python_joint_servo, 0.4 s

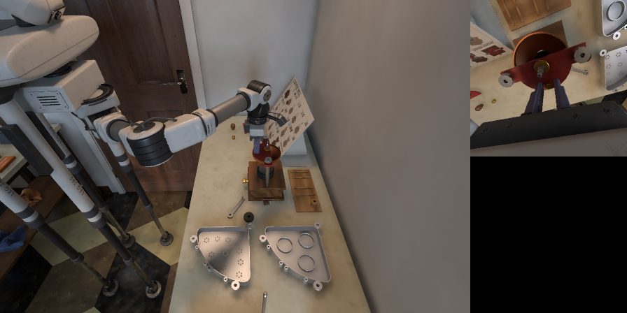R joints 49 103 -90 96 -76 90 54, 765 -1 228, -1 0 -100, -11 -99 0, 22. Torso joints 668. Base. Camera 720 -667 786, -4 74 -67, 100 1 -5
arm.servo_j([0.854, 1.801, -1.565, 1.676, -1.333, 1.563, 0.934])
arm.gripper.move(0.022)
torso.move(0.668)
base.move(0.000, 0.000, 0.000)

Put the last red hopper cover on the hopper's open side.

arm.servo_j([0.765, 1.858, -1.517, 1.643, -1.272, 1.611, 0.965])
arm.gripper.move(0.030)
